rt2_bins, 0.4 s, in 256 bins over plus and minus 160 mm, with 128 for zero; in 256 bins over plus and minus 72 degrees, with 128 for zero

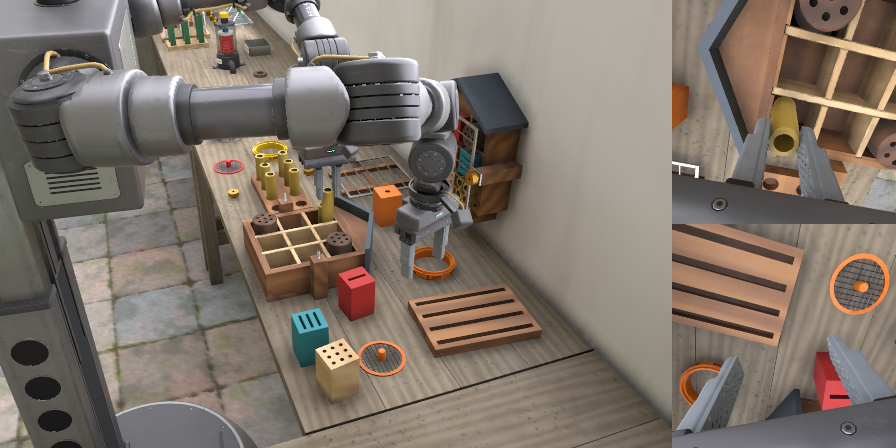R 581 -197 947, 0 0 -100, -87 -49 0, 74. L 476 100 936, 0 0 -100, -99 -11 0, 24. Base. Camera 231 -1013 1585, 19 82 -54, 97 -23 0

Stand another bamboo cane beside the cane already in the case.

0 128 128 128 128 128 128 83 128 128 93 128 128 128 254 128 128 128
